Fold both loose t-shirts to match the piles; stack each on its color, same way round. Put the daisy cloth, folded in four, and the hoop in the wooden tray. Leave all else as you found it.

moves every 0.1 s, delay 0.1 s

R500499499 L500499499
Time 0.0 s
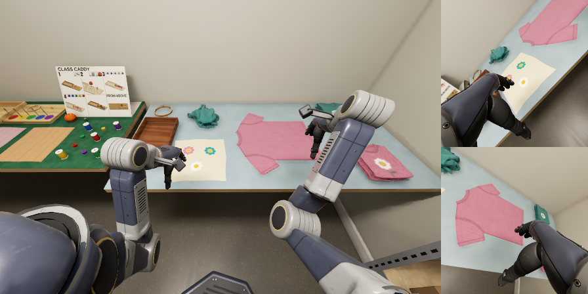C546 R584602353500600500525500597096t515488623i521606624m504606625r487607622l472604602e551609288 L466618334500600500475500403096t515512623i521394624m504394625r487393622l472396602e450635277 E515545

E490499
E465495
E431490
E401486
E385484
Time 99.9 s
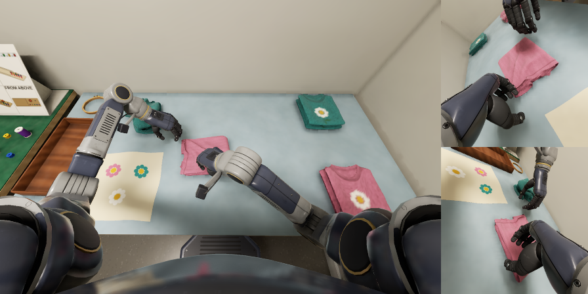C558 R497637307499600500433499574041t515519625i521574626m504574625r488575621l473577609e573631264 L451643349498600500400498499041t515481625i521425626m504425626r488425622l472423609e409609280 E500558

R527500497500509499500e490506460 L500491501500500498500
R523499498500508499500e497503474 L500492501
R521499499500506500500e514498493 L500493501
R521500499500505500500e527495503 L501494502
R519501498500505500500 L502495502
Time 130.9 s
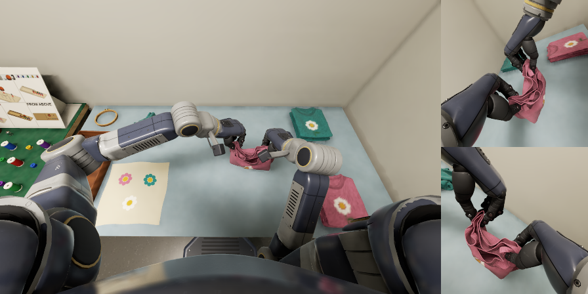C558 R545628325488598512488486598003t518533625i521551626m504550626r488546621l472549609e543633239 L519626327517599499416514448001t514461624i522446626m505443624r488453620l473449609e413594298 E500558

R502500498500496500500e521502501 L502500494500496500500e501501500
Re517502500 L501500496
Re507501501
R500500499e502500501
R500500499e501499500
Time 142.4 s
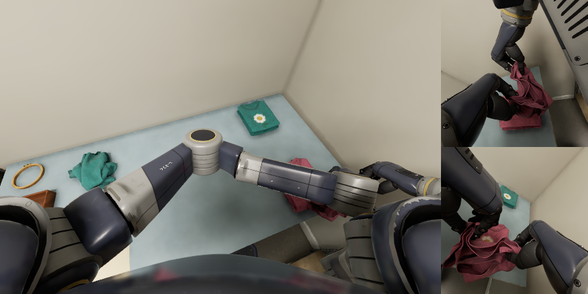C558 R615627293489599501478496598003t518533625i521550626m504550626r488546621l472549609e584630237 L592625284509599495424504435001t515461624i522446626m505443624r488453620l473449609e494588300 E500558

R498505501 L498505501
R498507502e493503506 L497508502
R498509502e491503507 L497510503
R497511504e490503505 L497512505
R496512506e489504506 L496513506
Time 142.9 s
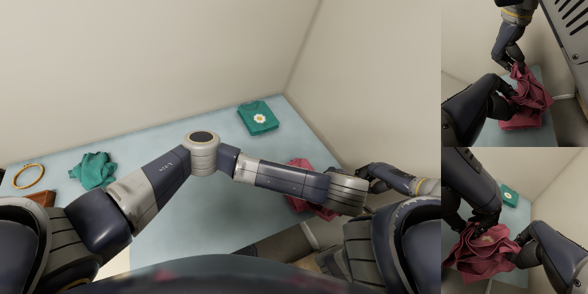C558 R614631294489599501478496598003t518533625i521550626m504550626r488546621l472549609e581631239 L591629285509599495424504435001t515461624i522446626m505443624r488453620l473449609e493590300 E500558

R496514507e489504507 L495515508499500500500
R495515509499499499500e490503505 L495516510499499501500
R494515511 L494515512
R494514513499498499500 L494514513499499501500e493503503
R494513513499498499500 L494514514499498501500e494502503
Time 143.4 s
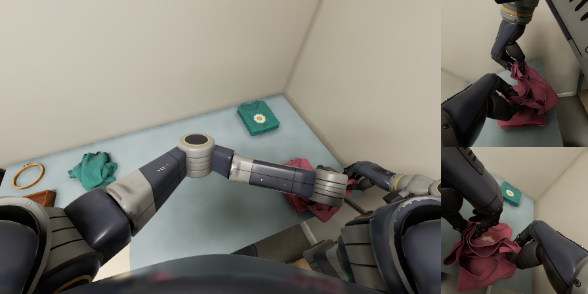C558 R612640300489599500477498597003t518533625i521550626m504550626r488546621l472549609e575633242 L589638291508599494425502434001t515461624i522447626m505443624r488453620l473449609e489594300 E500558

R494513513499498500500 L494514514499498501500
R494513513499499500500 L493514514
R494513513 L493514513500499500500
R493513512500499499500 L494514513500499500500
R494514512 L493515513500498500500
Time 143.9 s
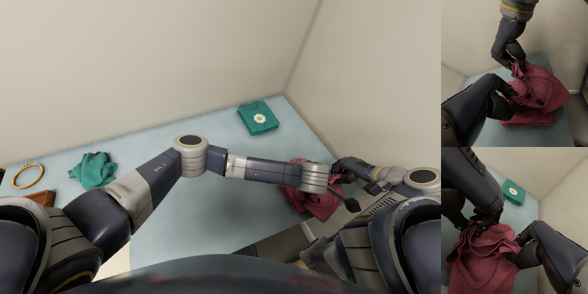C558 R610647307490599497474500597003t518533625i521550626m504550626r488546621l472549609e573633243 L586646299507599492427500432001t515461624i522447626m505443624r488453620l473449609e485596301 E500558

R494514512500499500500 L493515512
R494514512500499500500 L494515513
R494514512 L494514514500499500500
R494514512501499500500 L494514513
R494514513 L493514513501499500500e495502501
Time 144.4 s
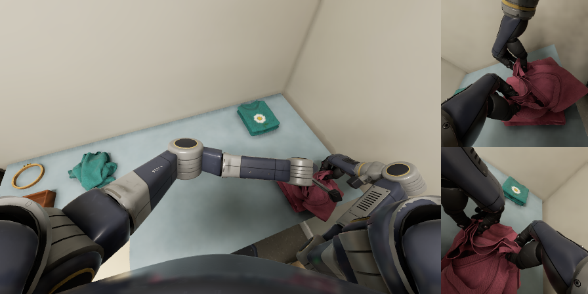C558 R607655314490599497472500596003t518533625i521550626m504550626r488546621l472549609e571634243 L583654307507599492428499430001t514461624i522447626m505443624r488453620l473449609e481599301 E500558

R494513512501499499500 L493514513501498500500e496501501
R495512511500498499500 L494513512500498500500
R495510510500498500500 L495512510500498500500
R496509508 L496509509
R496507507501499500500 L496507507500499500500
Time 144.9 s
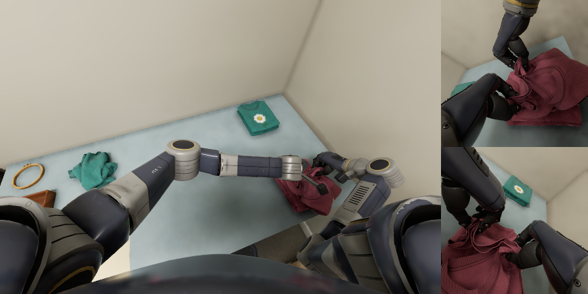C558 R604662321490599497470500595003t518533625i521550626m504550626r488546621l472549609e572633244 L580662314507600493430500428001t514461624i522447626m505443624r488453620l473449609e479601301 E500558

R497505505 L496506505500499499500
R498504503500499500500 L497504504
R498502502 L498502502500499500500
hold
R499499499
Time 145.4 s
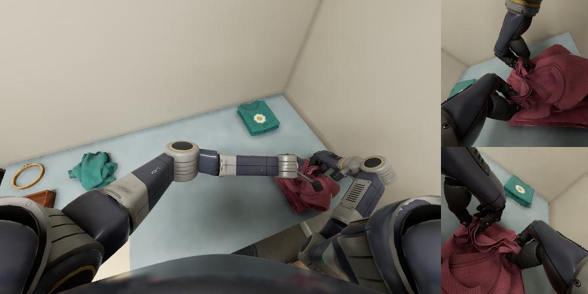C558 R604665323490599497468500595003t518533625i521550626m504550626r488546621l472549609e572633245 L579665316508599493431500427001t514461624i522447626m505443624r488453620l473449609e478602300 E500558

hold
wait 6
R498500500500499500500 L497500501
R497501502 L496502503
R495503504500499500500 L495504505500499500500
R495504506500498500500 L494505507500498500500
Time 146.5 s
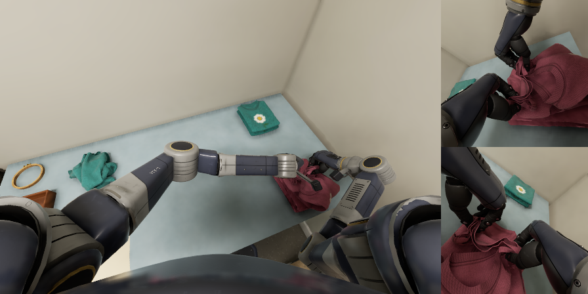C558 R603665324490599497467500595003t518533625i521550626m504550626r488546621l472549609e573633245 L579665317508599493431500427001t514461624i522447626m505443624r488453620l473449609e478602301 E500558

R495504506 L494505507500498500500
R496504506501498499500 L494505507500498500500
R497505506 L495506507501497500500
R498505506 L496506507501497500500
R498504505 L497505505500498500500
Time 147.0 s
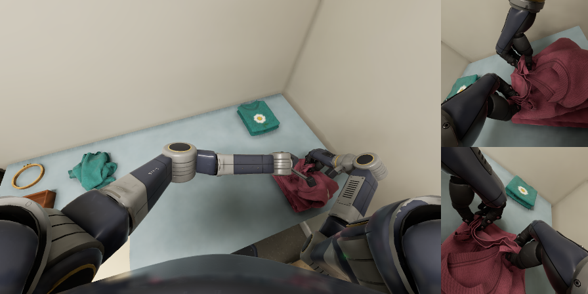C558 R601668327490599497464500593003t518533625i521550626m504550626r488546621l472549609e574633246 L576668321508599493435500424001t514461624i522447626m505443624r488453620l473449609e477604300 E500558

R499503503 L497504504500498500500
R499502501t499521493i499488495m500495497
Rt500524491i499486494m500494497r500499499
Rt500527489i499484493m500493496r501498499 L499501500
Rt500530487i499482492m501492496
Rt501533485i498481491m501491495
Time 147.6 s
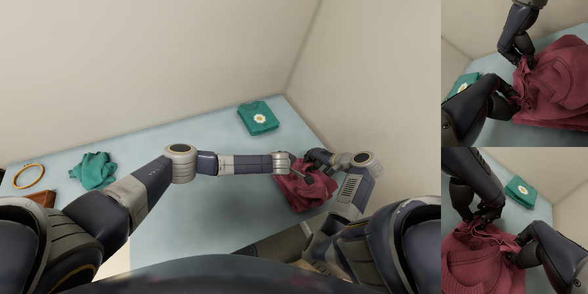C558 R601669329490599497464500593002t518534625i520551626m504550626r488545621l472549609e575633247 L576670324508599494437500423001t514461624i522447626m505443624r488453620l473449609e477604300 E500558

Rt501535484i499479490r500498499
Lt504475489i498515494m500504498r500496501l499496501
Rm500490495 L498501500t502495497i499498498m499494500r499488502l498488502
Lt501516501i499484500m499487501r499477502l499481501
Lt500521501i499483500m500486501r500477501l501481500
Rt501536483 Lt500522500i498481499m500489500l501488499
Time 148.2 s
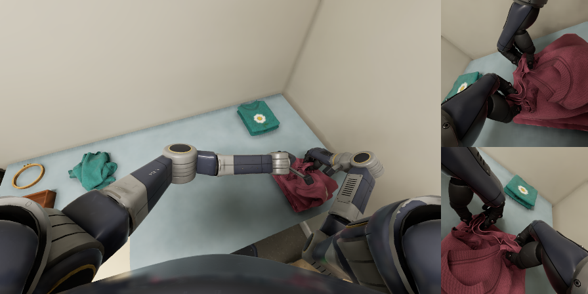C558 R601669329491599497464500593001t518534625i520551626m502550625r488545621l472549609e575633247 L575670324508599494437500423017t515468624i522437626m504433625r487435622l471434610e477604300 E500558

Ri498478490 Lt500512499i499491499m500495500l501492499
Lt500502500i500497500
hold
L499498499t500497500
L498498500t500498500
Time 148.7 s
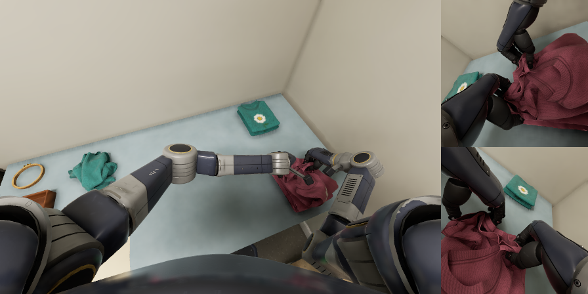C558 R601669329491599497464500593001t518534625i521550626m502550626r488545621l472549609e575633247 L575670324508599494437500423041t515482624i521425626m504426625r488425622l472423609e477604300 E500558

hold
L498499499
L498499499
L497499500
hold
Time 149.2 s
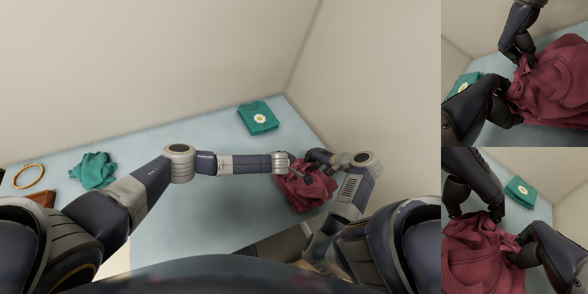C558 R601669329491599497464500593001t518534625i521550626m502550626r488545621l472549609e575633247 L575670324508599494437500423040t515481624i521426626m504426625r488425622l472423609e476604300 E500558

L497499500
hold
hold
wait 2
L498494499
L497488499e496495506
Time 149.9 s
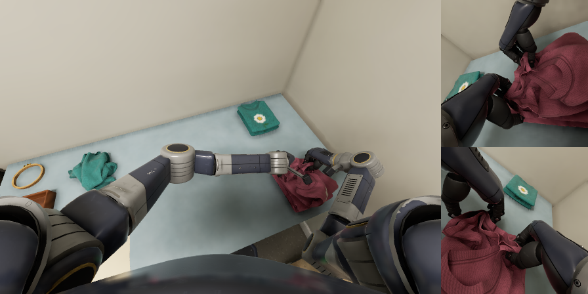C558 R601669329491599497464500593001t518534625i521550626m502550626r488545621l472549609e575633247 L574670324508599494437500423040t515481624i521426626m504426625r488425622l472423609e475605300 E500558

L495482498e494494507
L493480496e492495506
L493479493
L492481489
L492482485
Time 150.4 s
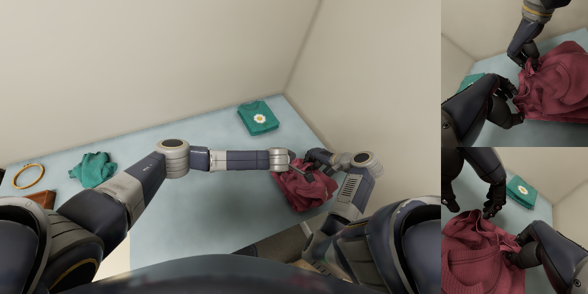C558 R601669329491599497464500593001t518534625i521550626m502550626r488545621l472549609e575633247 L572661322508599494437500423040t515481624i521426626m504426625r488425622l472423609e471603303 E500558

L492485482
L493489482
L494492486
L496495492
hold
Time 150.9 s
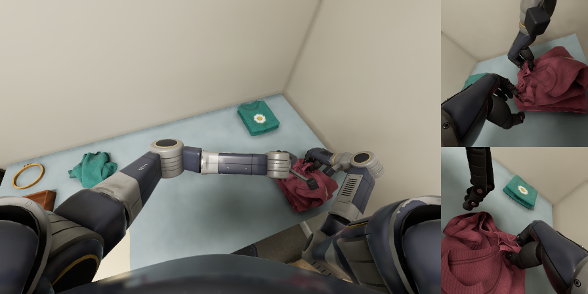C558 R601669329491599497464500593001t518534625i521550626m502550626r488545621l472549609e575633247 L568654314508599494437500422040t515481624i521426626m504426625r488425622l472423609e468604304 E500558

hold
L500500499
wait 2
Rt501531487i498484493m503494496r500502500l499503501
R499501500499500500500t498512495i499501498m502507499r500510501l498512502
Rt497491499i500517500m501516500r499525502l499524501
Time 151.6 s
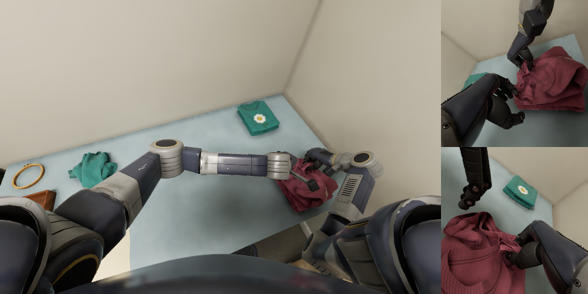C558 R601669329490599496464500593002t518534625i521551626m503551626r488546621l471551610e575633247 L568654314508599494437500423040t515481624i521426626m504426625r488425622l472423609e468604303 E500558

Rt497484500i500520500m501519500r499526501l502524499
R498500500499500500500t497482500i500518499m501514499r500518500
Rt498485500i500510500m500510500
R499499500499500499500t499488500
R499499500499500499500t499492500i500501500
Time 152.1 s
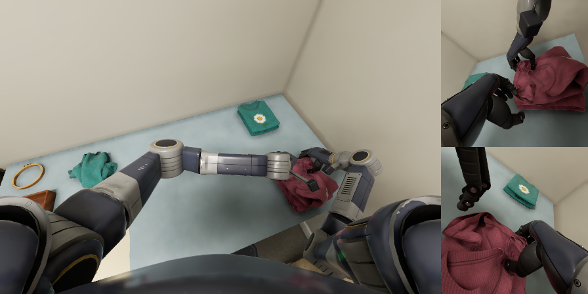C558 R601670330491599494464502593041t515518624i521574625m504573625r487574622l473577609e576633247 L568654313508599494437500423040t515481624i521426626m504426625r488425622l472423609e468604303 E500558

R499499500499500499500
Rt500499500
R499499500499500500500t501507500i500497500m500498500r500494500l500494500
Rt501516499i500493499m500496499
Rt502522496i500490498m500495498
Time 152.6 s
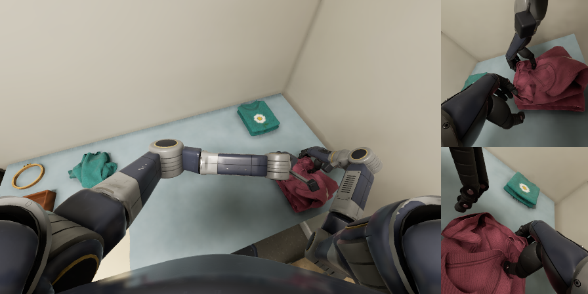C558 R601670330492599492464505593041t515517624i521573625m504574625r487571622l473574609e577632248 L568654313508599494437500423040t515481624i521426626m504426625r488425622l472423609e468604303 E500558

Rt501518497i500491499m500495499r500497500l500497500
Rt500506499i500496500m500496500r500496500l500496500
Rt499498502r500495500l500495500
Rt499494502m500498501r500495500l500495500
Rt499495502i500501501r500496500l500496500
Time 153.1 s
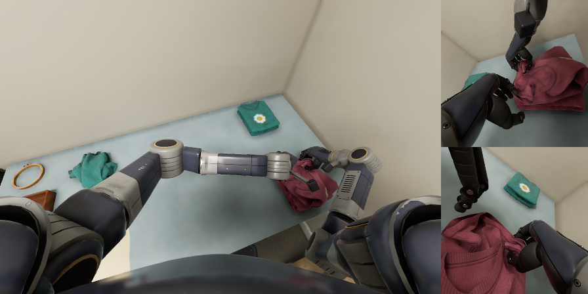C558 R601670330492599492464505593017t516533622i521563624m504567624r487564622l472567609e577632248 L568654313508599494437500423040t515481624i521426626m504426625r488425622l472423609e468604303 E500558

Ri500500501m500498501r500497500l500497500
Rr500498500l500497500
R498499501m500498500r500498500l500497500 L500499498
R497499504502500500500i500499500r500497500 L501499496501501500500
R496499507504500501500l500498500 L502500494503502500500
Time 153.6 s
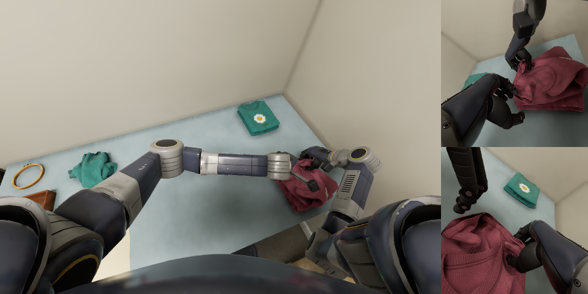C558 R600670331492599492464504593020t515529624i521563625m504564625r487560622l472561609e577632248 L568654313508599494437500423040t515481624i521426626m504426625r488425622l472423609e468604303 E500558

R495498509505500502500m500499500 L504500493503503499500
R494497512505500502500 L505499491503503499500e505498501
R494497516506500502500 L506499491504503499500e507497501
R494497519505500502500 L507499491505503499500
R494496519504501501500 L508499491505503500500
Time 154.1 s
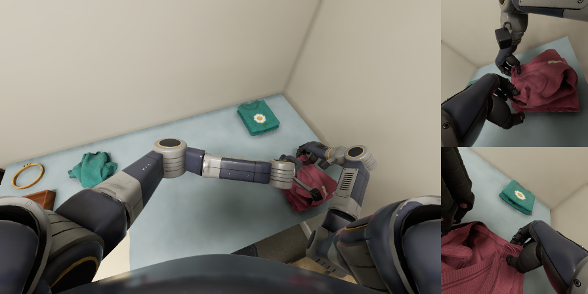C558 R598669338488599501464494593020t515529624i521563625m504563625r487558622l472560609e578632249 L571653310509600500432506426040t515481624i521426626m504426625r488425622l472423609e470603303 E500558

R495496516503502500500 L508500491504503500500
R496495513502503500500t500497500i500505500m500504500r500510500l500509500 L508499492504503499500
R498493511501506500500t500489500i500512500m500511500r500517500l500512500 L508499492504503499500
R499491509501507500500t500488500l500510500 L508500492504504499500
R499490507500507500500t500491500l500509500 L508501493504504499500
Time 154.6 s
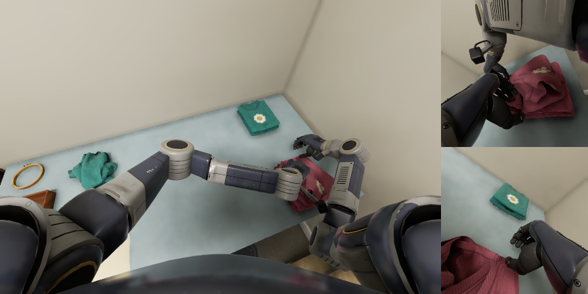C558 R596666347487599505471491595035t515521624i521571625m504571625r487571622l472569610e580631252 L576653306510599507428512431040t515481624i521426626m504426625r488425622l472423609e474603302 E500558

R498488507500508500500t500499500 L509502493503503498500
R499487506500508500500t500502500 L510505494503503497500
R499486504500507500500e504498500 L509507496503503497500
R500486502500506500500 L509507495502503498500
R500487501500506500500t500501500 L508507496501502498500
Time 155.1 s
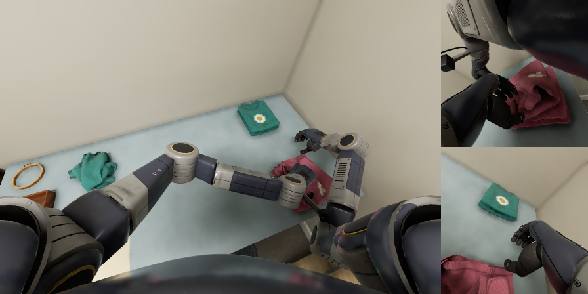C558 R596660350488599507484491598041t515518624i521575625m504574625r487575622l472576610e580631253 L582656303514598512425518437040t515481624i521426626m504426625r488425622l472423609e478604300 E500558

R500490500500504500500 L506506497501502498500
R499493500500503500500 L503504498
R499495500 L501501499
L500500499
hold
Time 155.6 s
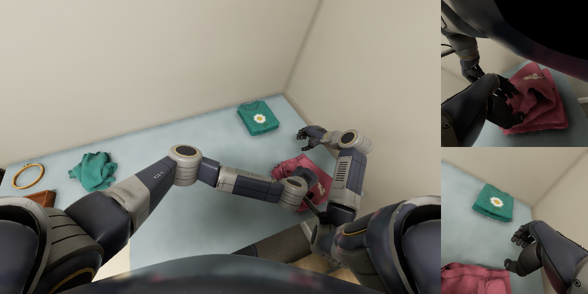C558 R596656351488599507490491599041t515519624i521575625m504574625r487575622l472576610e581631253 L585659303516598513424520439040t515481624i521426626m504426625r488425622l472423609e479604298 E500558

hold
L498502501
L497506503
L497510504e499501500
L498513503e500501499
L498514502e500503497
